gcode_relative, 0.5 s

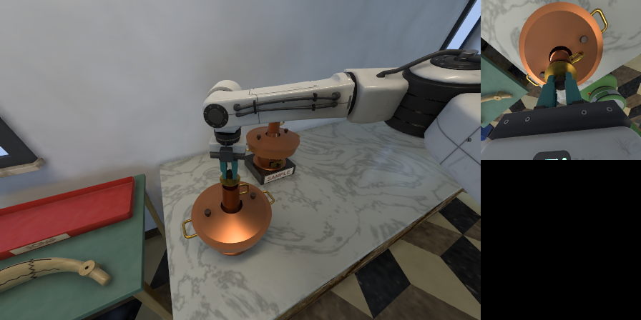R 887 61 334, 0 0 -100, -43 -90 0, 20. Base. Camera 524 164 665, 75 -29 -59, -35 -93 0

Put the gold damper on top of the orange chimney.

G91 G1 X0.2 Y0.0 Z-21.6 A0.0 B0.0 C0.0 S0.6
